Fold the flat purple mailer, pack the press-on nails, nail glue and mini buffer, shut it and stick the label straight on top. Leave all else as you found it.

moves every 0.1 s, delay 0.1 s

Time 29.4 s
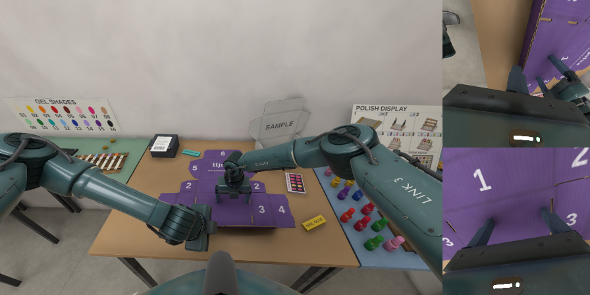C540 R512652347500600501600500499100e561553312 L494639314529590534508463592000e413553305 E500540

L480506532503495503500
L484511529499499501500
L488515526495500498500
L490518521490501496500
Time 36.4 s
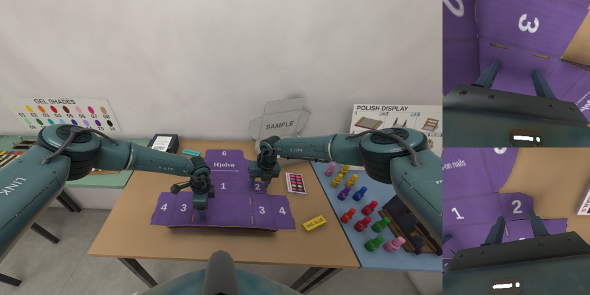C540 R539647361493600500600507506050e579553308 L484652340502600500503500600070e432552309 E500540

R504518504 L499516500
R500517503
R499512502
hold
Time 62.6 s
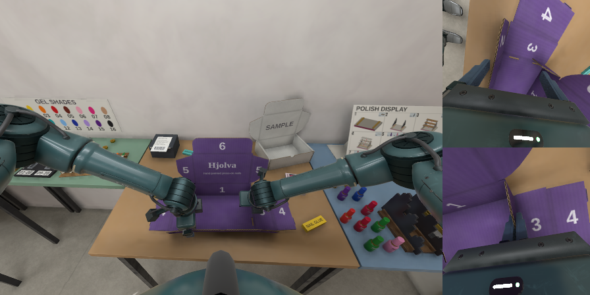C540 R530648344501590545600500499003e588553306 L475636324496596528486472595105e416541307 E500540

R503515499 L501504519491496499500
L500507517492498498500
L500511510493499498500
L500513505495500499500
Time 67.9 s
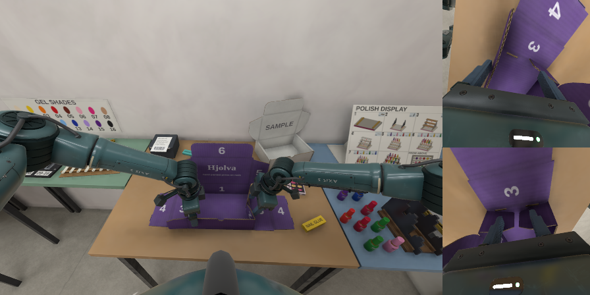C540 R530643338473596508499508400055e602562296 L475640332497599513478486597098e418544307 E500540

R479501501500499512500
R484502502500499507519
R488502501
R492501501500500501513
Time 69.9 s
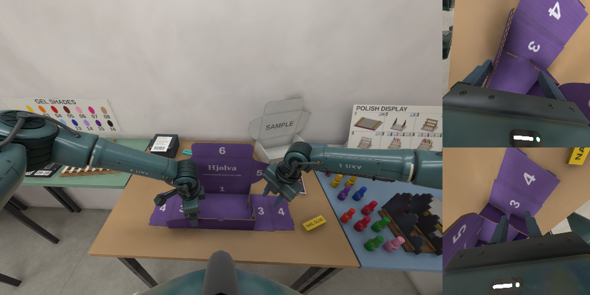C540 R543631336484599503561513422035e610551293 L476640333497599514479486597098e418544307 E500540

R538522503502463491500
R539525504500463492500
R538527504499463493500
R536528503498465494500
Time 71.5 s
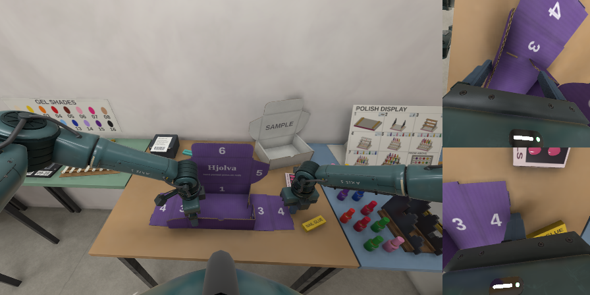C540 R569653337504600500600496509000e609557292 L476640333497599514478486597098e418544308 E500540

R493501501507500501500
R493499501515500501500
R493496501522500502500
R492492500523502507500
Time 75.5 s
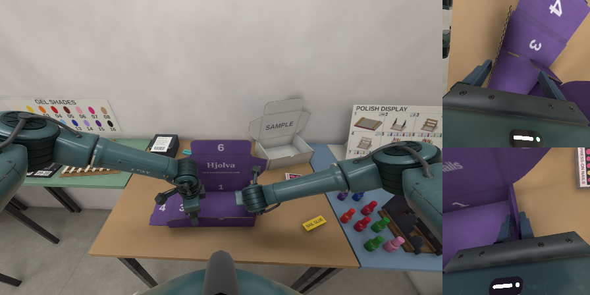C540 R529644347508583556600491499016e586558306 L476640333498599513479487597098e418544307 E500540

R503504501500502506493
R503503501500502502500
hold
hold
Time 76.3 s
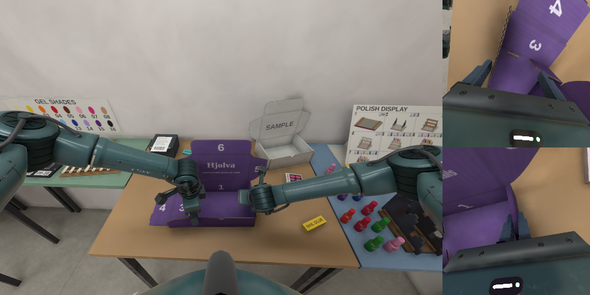C540 R529644347500583555600501499010e592558303 L476640333498599513479487597098e418544307 E500540

R499503501500501499516
R495504501500501498522
R496505501500501492500
R499505502500501485496
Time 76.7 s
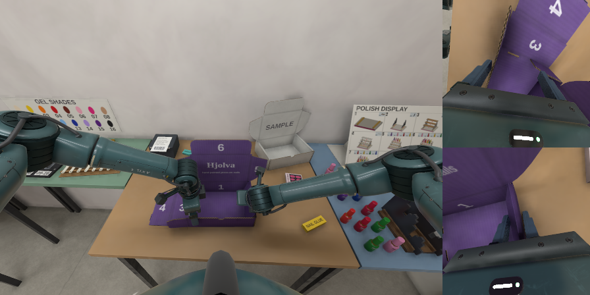C540 R528645347502583555600499498032e590559304 L476640333498599513479487597098e418544307 E500540

R503503501500500482500
R504501501500500483500e475496509
R501500501500500490490
R500500501500501495490
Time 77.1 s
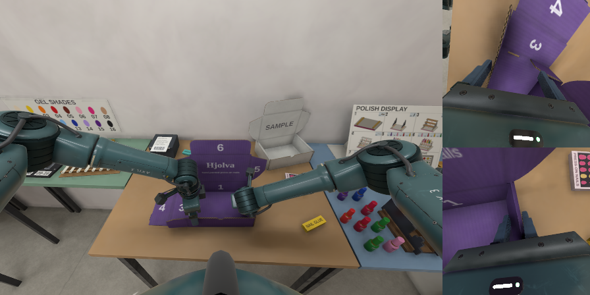C540 R529645347521580556597476498025e580559307 L476640333497599513478487597098e418544307 E500540

R499501501500501498490
R499502502500501498490
R499502502500501500490
R499502502500502504490
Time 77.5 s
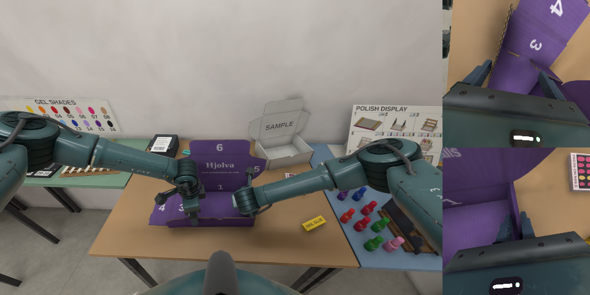C540 R529645347519581556597477500019e580558308 L476640333497599513478487597098e418544307 E500540

R500502502500502508491
R501501502500502511492
R502500502501502511500
R503500502501502508500
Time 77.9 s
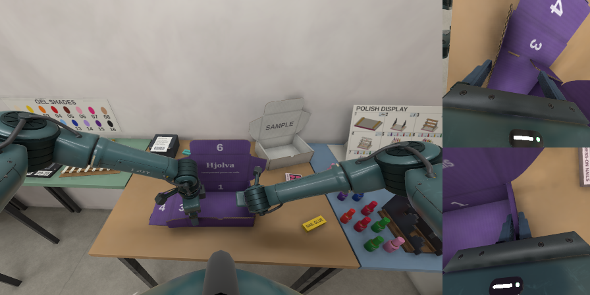C540 R529645346505583555600495500011e587558305 L476640333498599513478487597098e418544307 E500540

R504500502501502503497
hold
hold
hold
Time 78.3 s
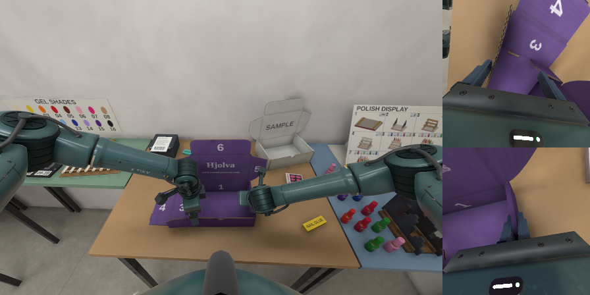C540 R529645346501583555600500499009e591558303 L476640333498599513479487597098e418544307 E500540

L493492494496501500503
R503499502 L484480492496504500500
L467485497497512500500
L453502500498517500500
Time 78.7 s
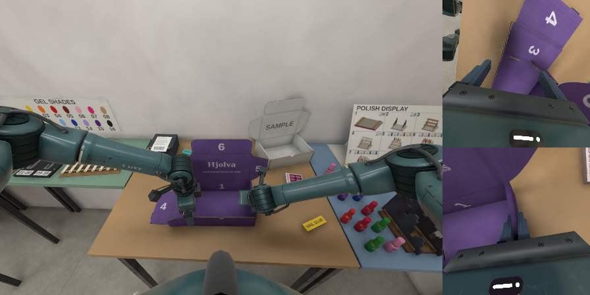C540 R530645346502583556600499498009e591558303 L472635331498599510483490598101e414541305 E500540

L457517501498513500500
R499500500500500501500 L472522501499506500491
L488517509
R500501500 L499508517500500500483
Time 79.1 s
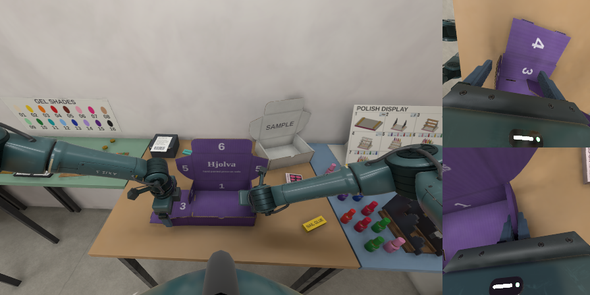C540 R530644347501583556600500498009e591558303 L457641332500600508498492600092e403542299 E500540

R498504503500498500500 L507502520
R497508506500496500500 L512500518500500499483
R498512504500496501500 L518500513500500496500
R500517502 L522500509500500492483
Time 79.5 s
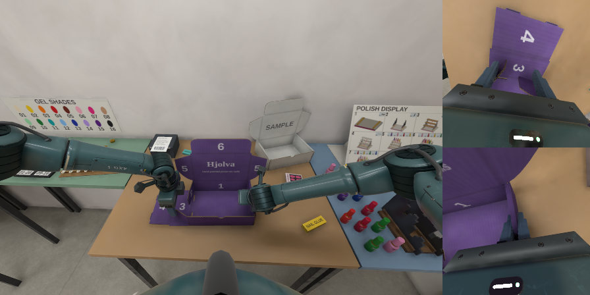C540 R529645348500583556600500501009e590558304 L459642339500600508498492600067e407545302 E500540

R501523501 L528501505500501486500
R501528501 L532502503500501482500
R502532501 L534502502500502481500
R502536501 L534502504500502481512
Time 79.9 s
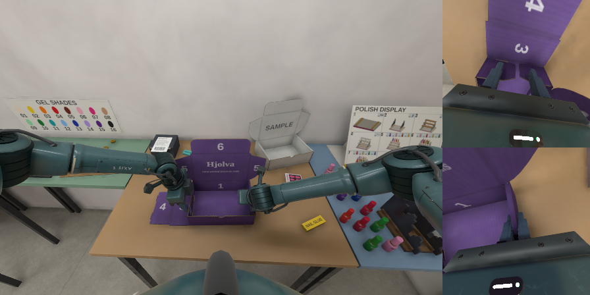C539 R529646350499582557600500501009e590559305 L471642342521597509498491600054e407549303 E500540

R500503504499500500500 L492503504499499504500
hold
hold
R501503498 L499498497500500501500
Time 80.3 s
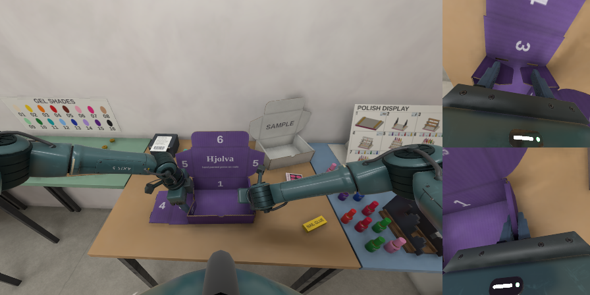C540 R529645349500582557600500501009e590558303 L471643341521598508498492600066e407550300 E500540

L500499499
hold
hold
R500503499498499500500
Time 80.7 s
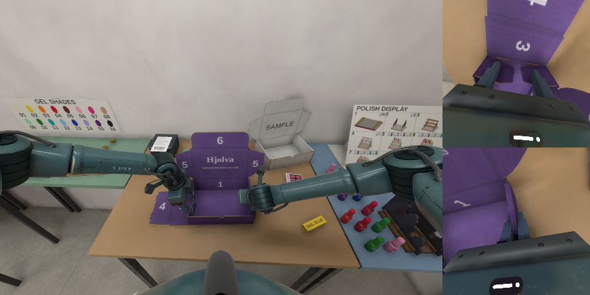C540 R529646349499582557600500501009e590559303 L471643341520598508498492600066e407550301 E500540

hold
R500504499497499500500
R500506499
R500509499
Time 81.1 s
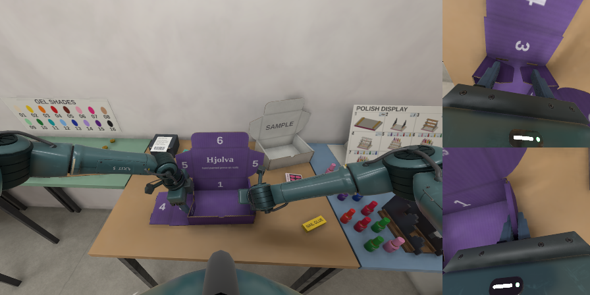C540 R529646350499582557600500502009e590559303 L471643341520598508498492600066e407550301 E500540

R500513499
R501517499
R501521499
R502525499
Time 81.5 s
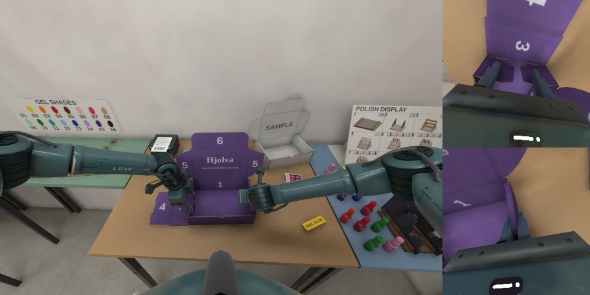C540 R529646350499582557600500502009e590559304 L471643341520598509498491600066e407550302 E500540

R502528499
R502530499
R502532499
R500503503499500500500
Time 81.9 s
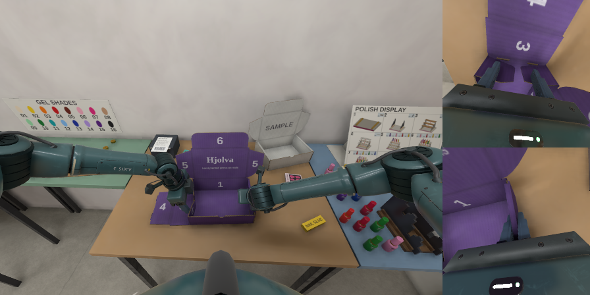C539 R529646351499582557600500502009e590560305 L471642342520598509498491600066e407550303 E500540

hold
hold
R501503499
hold
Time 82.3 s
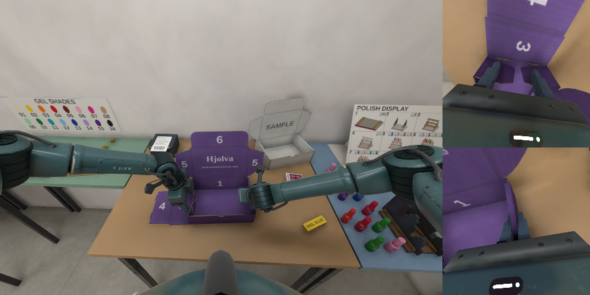C540 R529645351499582557600500503009e590559303 L471642341520598508498492600066e407550301 E500540

L500501501
L500501501500500500488
L500500503500499500500
L502499505501498499500
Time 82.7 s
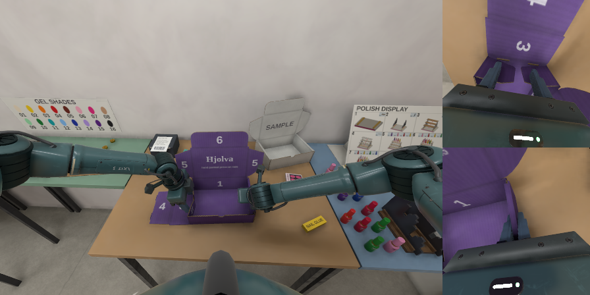C540 R529646351498582557600500503009e590559303 L471643341520598508498492600056e407550301 E500540

L511499505501499493500
L523500503500501486512
L528500502500501483500
L528500501501501484522
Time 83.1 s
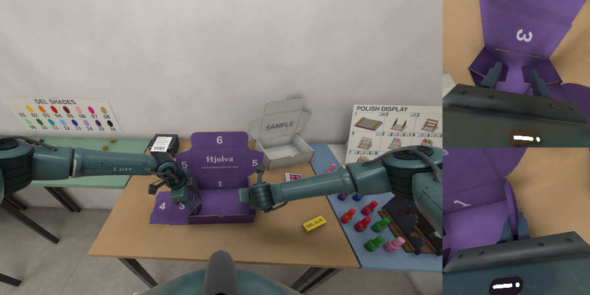C540 R529646351499582557600500503009e590559303 L477642343532594509496492600063e407552301 E500540

L523500500501501488500
L518500500500501492519
L514500501500500496500
L510501501500500498513
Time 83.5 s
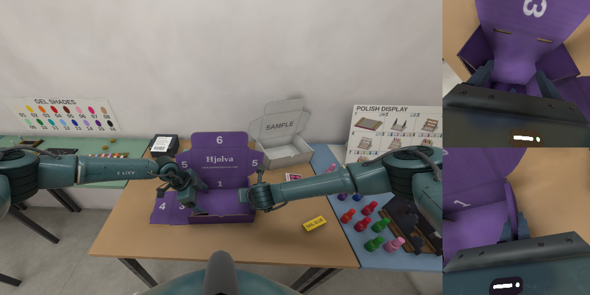C540 R529646351498582557600500503009e590559303 L485642343546588509496491600093e407558299 E500540

L505501500
L502501500
hold
L500501500500500500490
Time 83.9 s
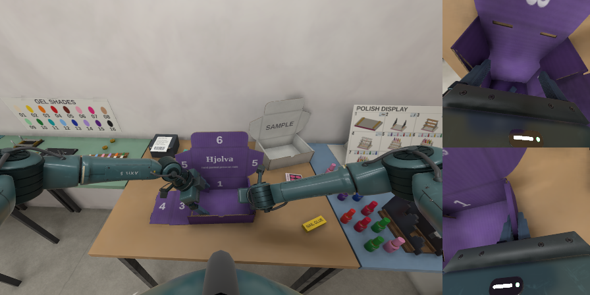C540 R529646351498582557600500503009e590559303 L487642343547588509496491600102e408559300 E500540

L498497500500500500490
L494492500500500500463
L486482499500500504500
L476472497500501509490
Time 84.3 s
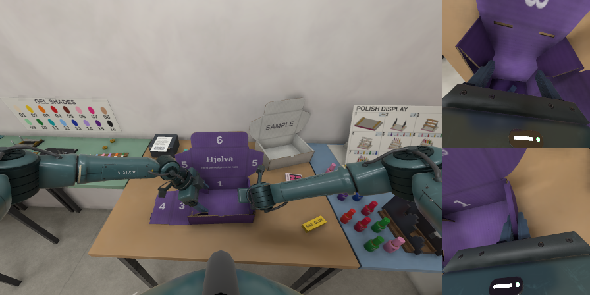C540 R529646351498582557600500503009e590559303 L487641343547588509496491600087e407558300 E500540

L469473496503510513460e488470498
L463483496505523515460e490476497
L463493497506531516460e494484498
L464498499506534515460e494489497
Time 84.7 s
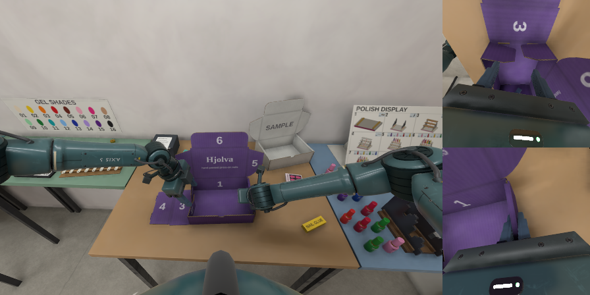C540 R529646351498582557600500502009e590559303 L472631341531595506519487597063e401547298 E500540

L464502499506535514460e496492498
L464506500506536513460
L464510500505537512460
L463514501503537510500
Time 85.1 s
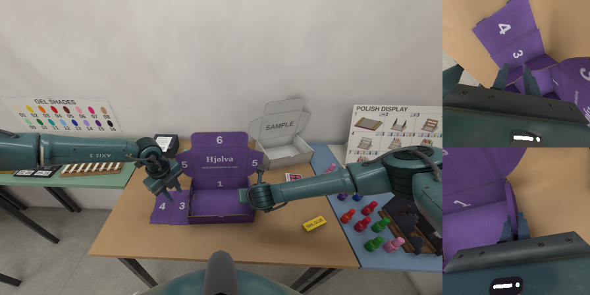C540 R529646351498582557600500502009e590559303 L458632340514599504567488574027e399543297 E500540

L462519501502537509500
L461524501500537508500
L462527501499537507500
L463527501499537506500e498507498
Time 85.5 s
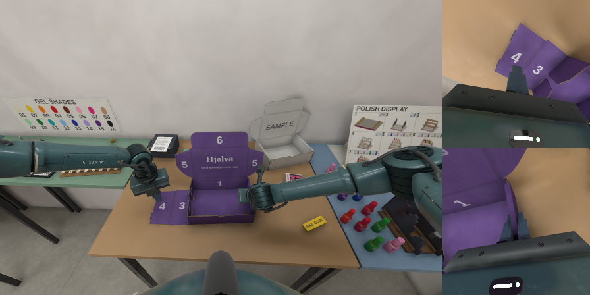C540 R529646351498582557600500502009e590559303 L441640341502600501596497529000e396545295 E500540

L471526501499529505500e500508499
L483522502500518503500e503510501
L493520501500508501500
L498519500
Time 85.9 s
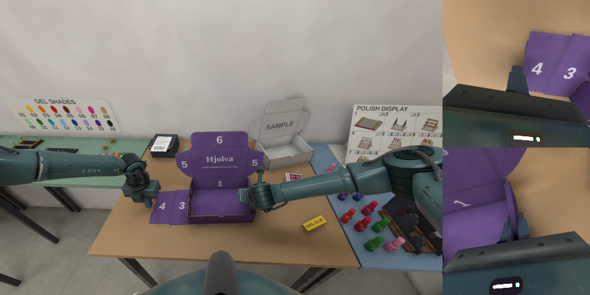C540 R529646351498582557600500502009e590559303 L431650341497600500600503494000e396549294 E500540

L500514500
hold
hold
R500501501500500500500
hold
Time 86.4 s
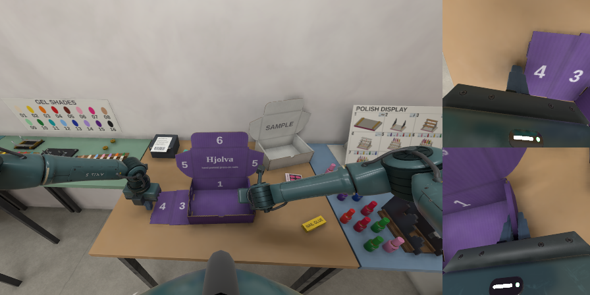C540 R529646351498582557600500502009e590559304 L431653341497600500600503493000e397552295 E500540

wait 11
R500501501499499500504
R501502501
R501502501499499499500
R501503501
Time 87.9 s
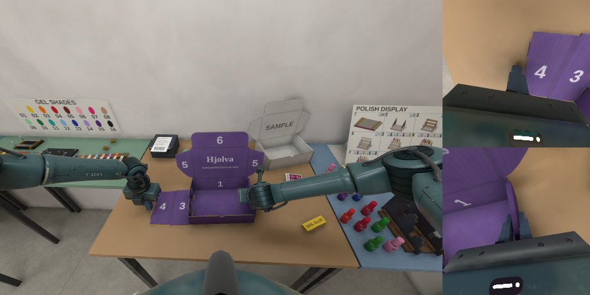C540 R528646351498582557600501503013e590559304 L431653341497600500600503493000e397552295 E500540

R500504501
R500506501499500500496
R500505501
hold
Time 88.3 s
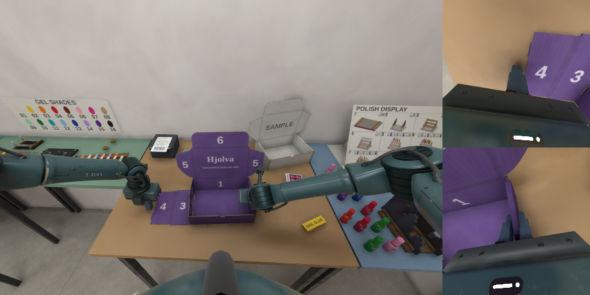C540 R529647351498583556600500504013e590559304 L431653341497600500600503493000e397552295 E500540

hold
hold
R499502501
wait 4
R499505501
R499509501
R500513501
R500517501
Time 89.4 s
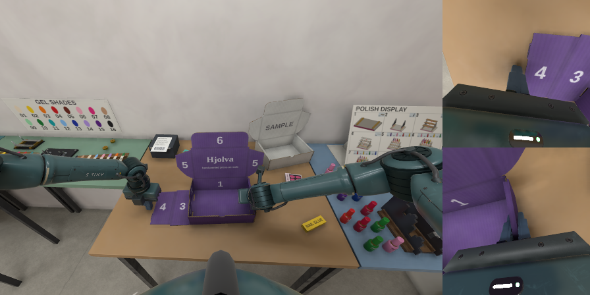C540 R529647351498583556600500503009e590560304 L431653341497600500600503493000e397552295 E500540

R501518501
R501516501499500500500
R501516501
hold
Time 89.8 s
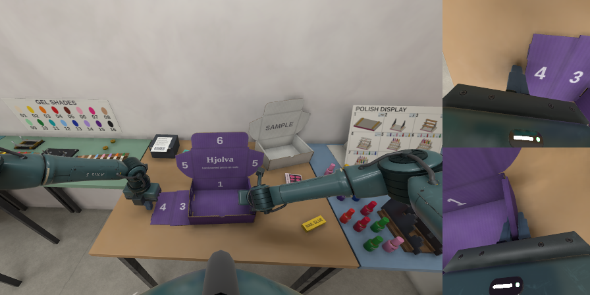C540 R529649352498582557600500503009e589561304 L431653342497600501600503493000e397552296 E500540

hold
hold
hold
R501517501
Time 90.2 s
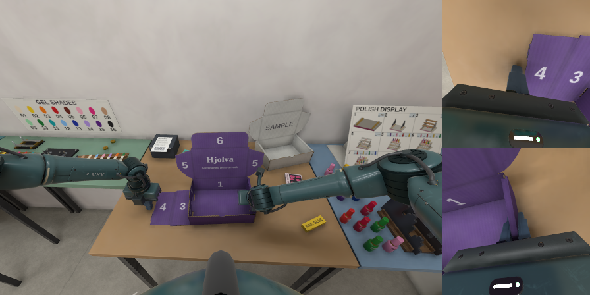C540 R529649352498582557600500503009e589561304 L431653342497600501600503493000e397552296 E500540

R501518501
R501519501
R501520501
hold
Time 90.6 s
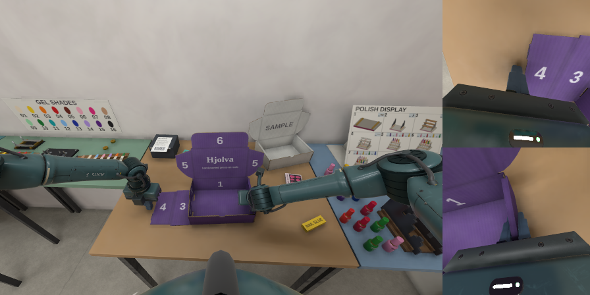C540 R529650352498582557600500503009e589561304 L431653342497600501600503493000e397552296 E500540

R501520501
R501520501
hold
R501520501
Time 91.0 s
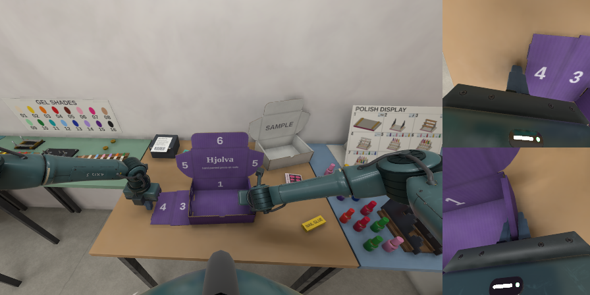C539 R529650352498583556600500503010e589561304 L431653342497600501600503493000e397552296 E500540

hold
hold
hold
hold
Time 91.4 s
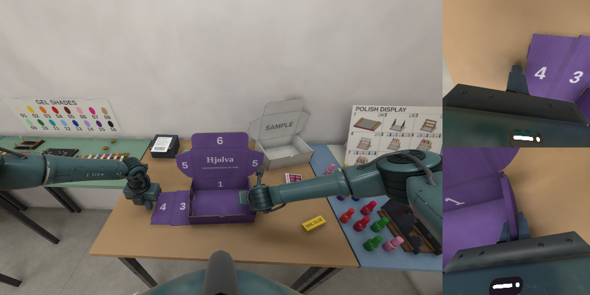C539 R529650352498583556600500503010e589561304 L431653342497600501600503493000e397552296 E500540

hold
R501520501
hold
R501521501
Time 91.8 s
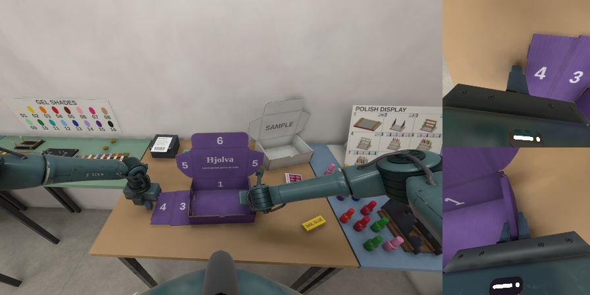C539 R529650352498583556600500503010e589561304 L431653342497600501600503493000e397552296 E500540

hold
hold
hold
hold
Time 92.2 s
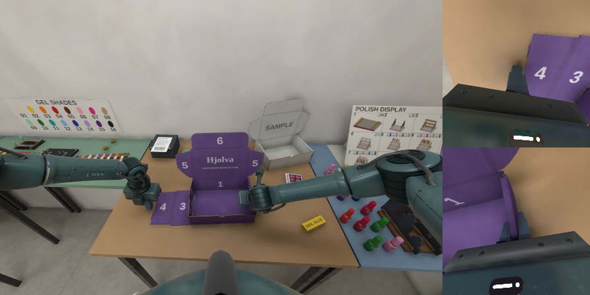C539 R529650352499583555600500503010e589561304 L431653342497600501600503493000e397552296 E500540

R501521501
hold
hold
hold
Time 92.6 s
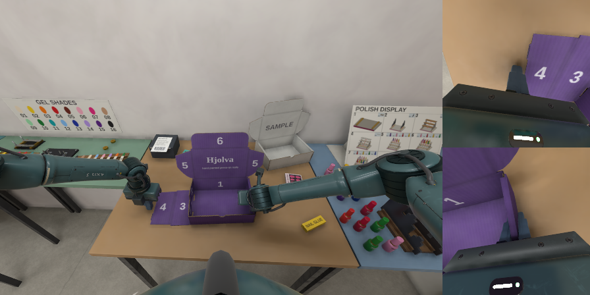C539 R529650352499583555600500503010e589561305 L431653342497600501600503493000e397552296 E500540

hold
hold
R501522501
hold
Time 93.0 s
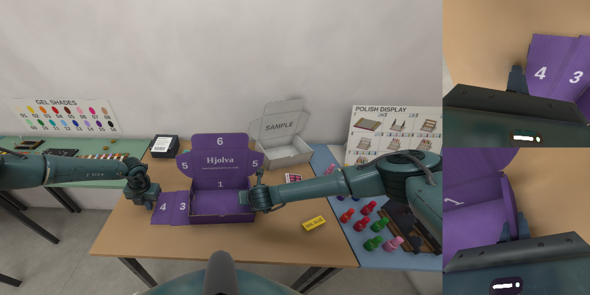C539 R529650352499583555600500503010e589561304 L431653342497600501600503493000e397552296 E500540

hold
hold
hold
hold
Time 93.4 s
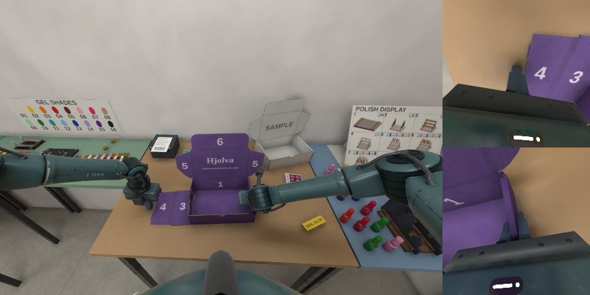C539 R529650352499583555600500503010e589562305 L431653342497600501600503493000e397552296 E500540

hold
hold
hold
L507505501
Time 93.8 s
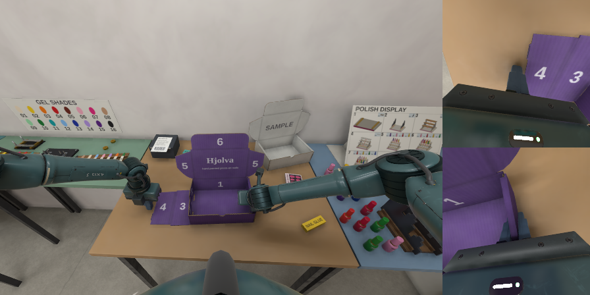C539 R529650352499583555600500503010e589562305 L431653342497600501600503493000e397552296 E500540

L513502501499500501500
L515502501499500500500
L508502502
L506501503502500499500
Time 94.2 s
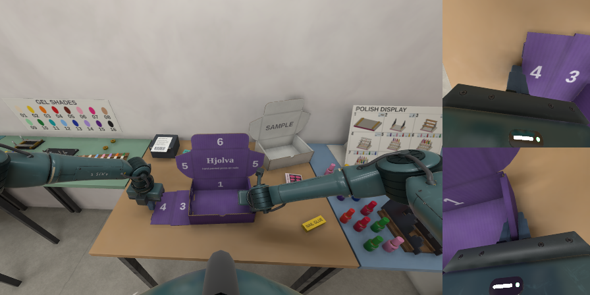C540 R529650351499583555600500503010e589561304 L433653342495600500600505493000e399552297 E500540

L505500503506500499500
L505498503515500500500
L506495503522500499500e478500482
L507491503523497494500e473506475
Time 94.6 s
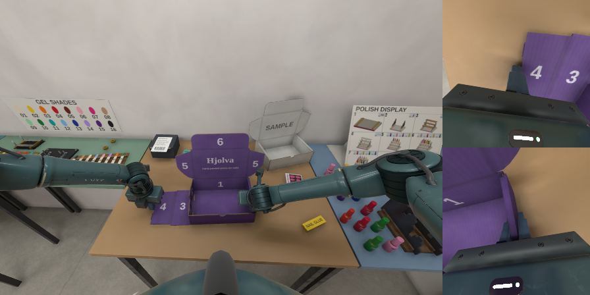C540 R529650351499584555600500503010e589561304 L433652342493599515600508494000e397551295 E500540

L508488502520494488500
L510483503511492480500
R501521501501499501515 L512479503503492475500
L515473504499495475500
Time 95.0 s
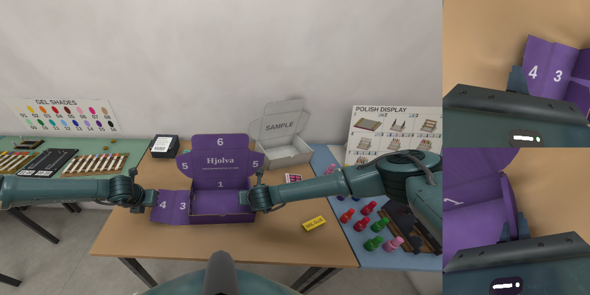C540 R529651352499584555600500503010e589561304 L435648342505593537600494503000e386552285 E500540

R501520502 L520468504499499479500
L527464505500501486500
R502518503504500499500 L534465505498502493500e503485507
L540471504490502506500
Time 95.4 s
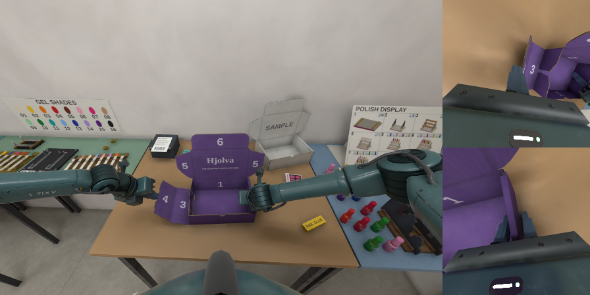C540 R529651351497585553600501504025e589561304 L443633342530588537594466506000e380548278 E500540

R502519503 L543477503482503518515
L541482503476505524500
L536487502475506523526
L534493501482504515500
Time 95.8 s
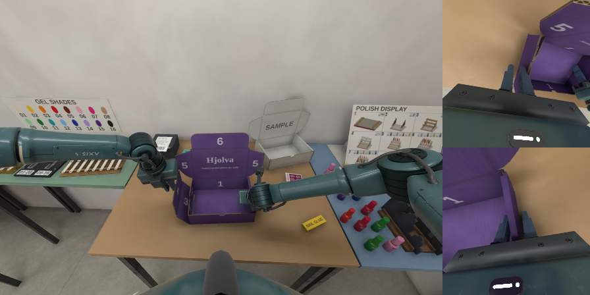C540 R529650351497585553600501504025e589561304 L457624343512598516599486507013e395539295 E500540

L532500502493502506523
L525507504502500501500
L518512507508500500520
L512515510511500500500
